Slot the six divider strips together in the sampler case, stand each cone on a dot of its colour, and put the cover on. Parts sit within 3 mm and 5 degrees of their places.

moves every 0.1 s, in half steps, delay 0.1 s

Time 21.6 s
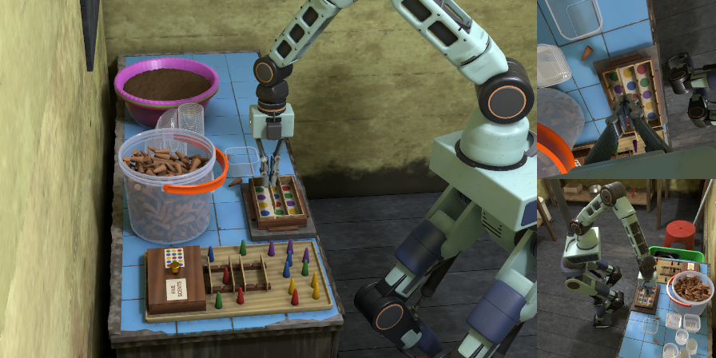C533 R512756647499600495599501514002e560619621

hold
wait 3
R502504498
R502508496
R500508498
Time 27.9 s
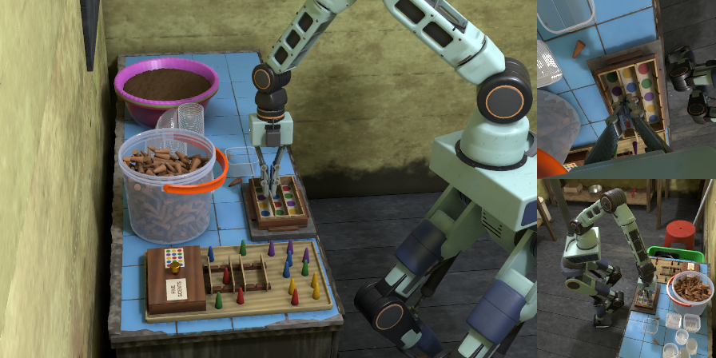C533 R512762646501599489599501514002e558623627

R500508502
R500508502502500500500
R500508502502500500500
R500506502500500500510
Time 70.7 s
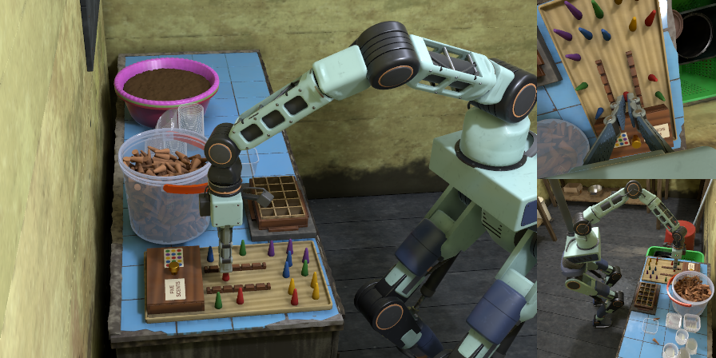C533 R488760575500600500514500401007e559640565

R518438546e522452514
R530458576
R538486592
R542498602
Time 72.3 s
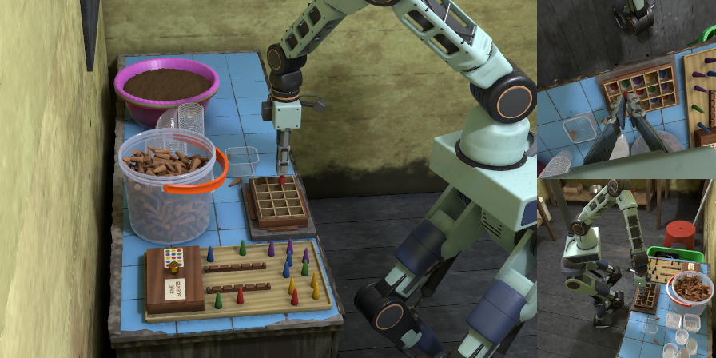C533 R520750653500600499514499401007e560618604

R514506534
R508506518
R502506504
hold
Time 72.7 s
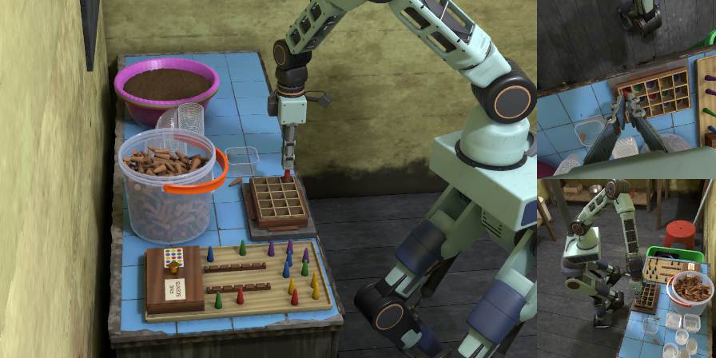C533 R523751659500600500514500401007e559618610

hold
hold
R500514500
R500528500
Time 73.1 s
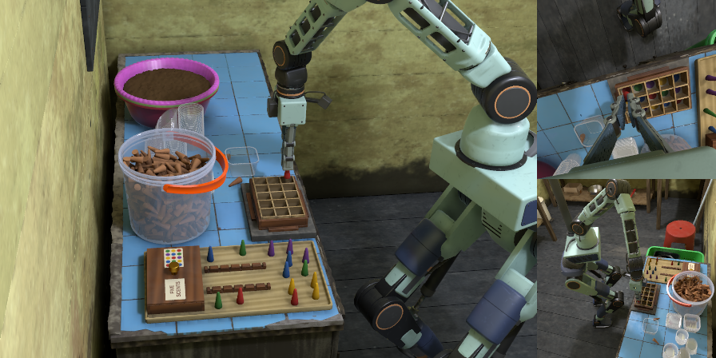C533 R523752659500600500514500401007e559619610

R500532500
R500528500
R500524500e488516502
R500516500
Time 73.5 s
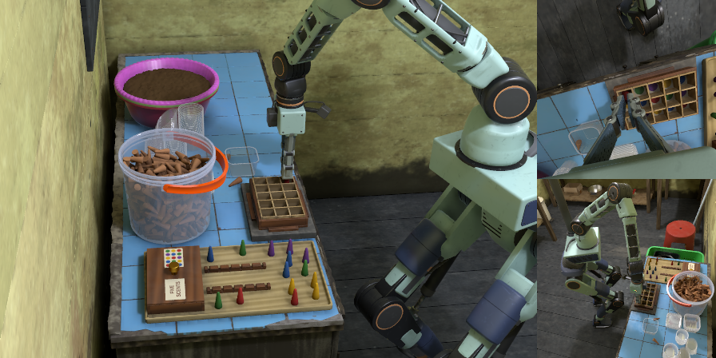C533 R523758659500600500514500401007e556622611

R500508500
R498504500500500500513
hold
hold
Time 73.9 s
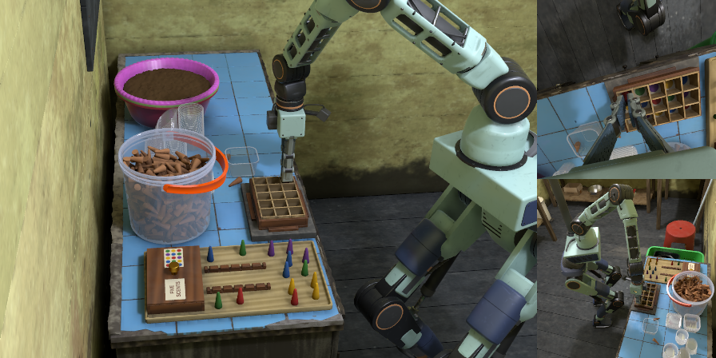C533 R523760659500600500514500401010e555624611

R500500500
hold
hold
R500486500
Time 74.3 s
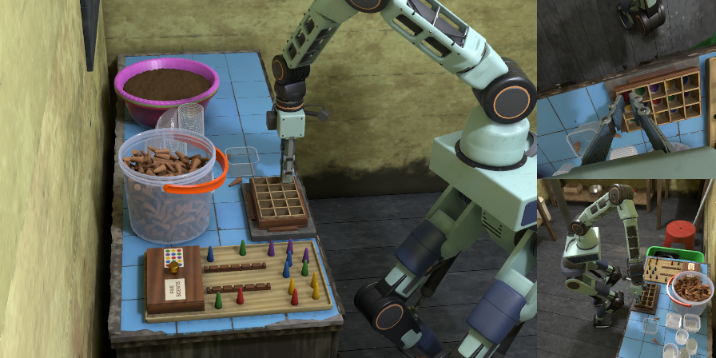C533 R523760659500600500514500401018e555624611

R502472494
R506476466
R510488432
R512496410
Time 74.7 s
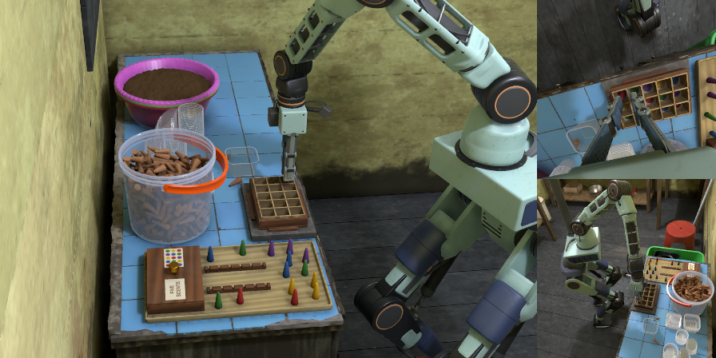C533 R523756654500600500514500401020e558620609

R516498398
R518500394e528482436
R516500396e528486436
R516500396e530486440
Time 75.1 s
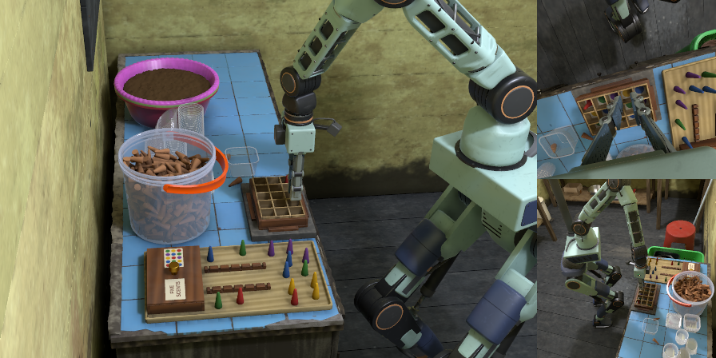C533 R527755632500600500514500401020e564615596

R516500396e532488442
R516500398e532492444
R516500398e534492444
R516500396
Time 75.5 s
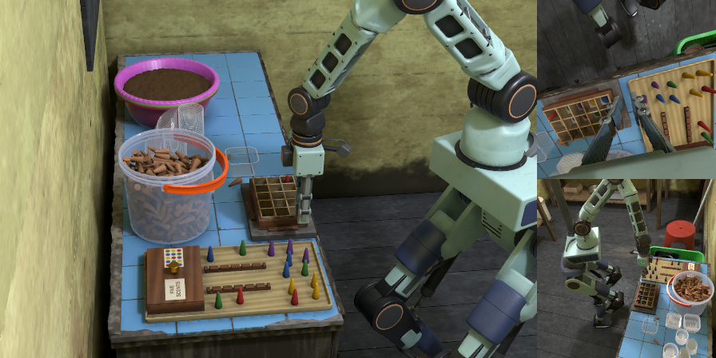C533 R530755609500600500514500401020e571613583

R516500394
R516500398
R514500406
R512502420
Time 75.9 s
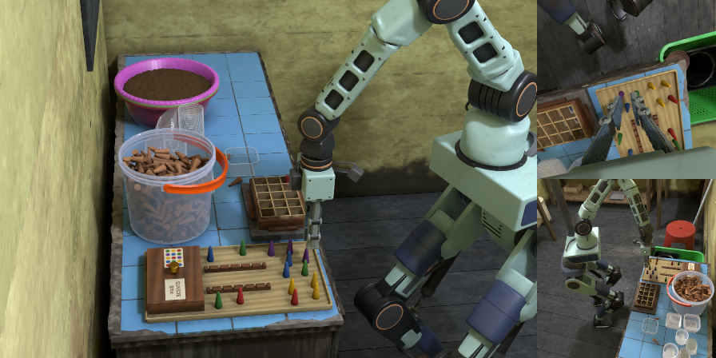C533 R533755587500600500514500401020e579612571

R510506432
R508510454
R504514472e504512480
R500512488e498510488
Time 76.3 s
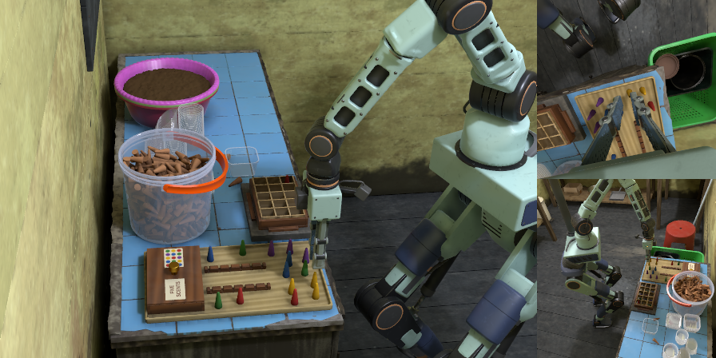C533 R535757574500600500514500401020e584614564

R500508498
R500504500
hold
hold
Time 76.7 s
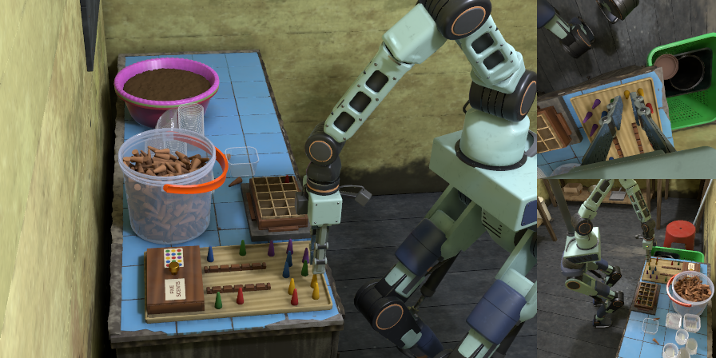C533 R535759573500600500514500401020e583615562

hold
R496508500
R494516498
R496520498
R500520500
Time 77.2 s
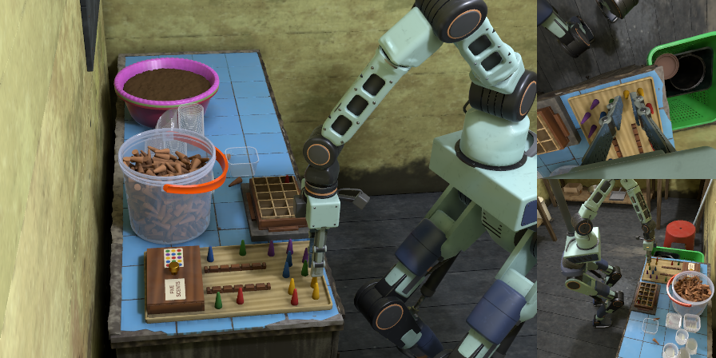C533 R535761572500600500514500401020e582617562

R500516500
R500510500
hold
hold
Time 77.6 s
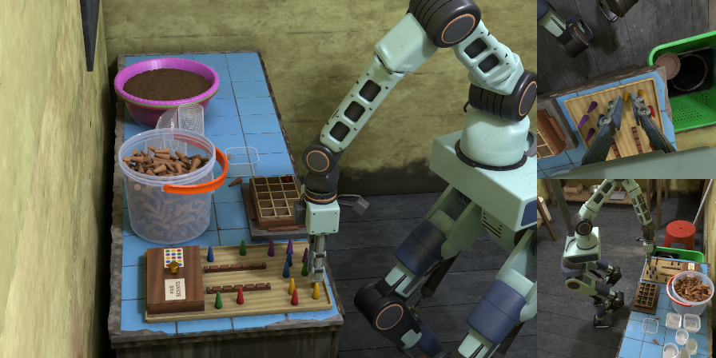C533 R535764573500600500514500401020e579619561

R500500500500500500487
hold
hold
hold
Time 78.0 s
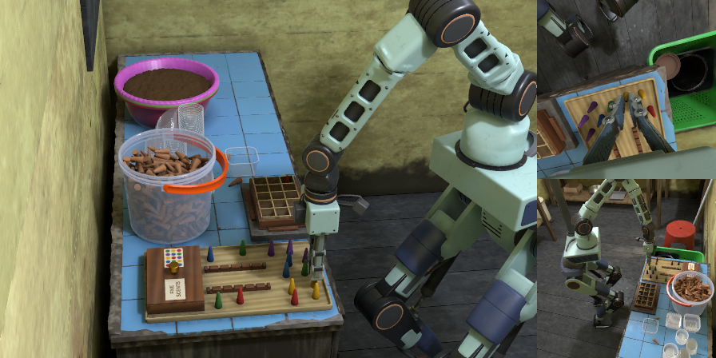C533 R535764573500600500514500401007e579619561

R500496500
R500476500
R498454504
R494440522
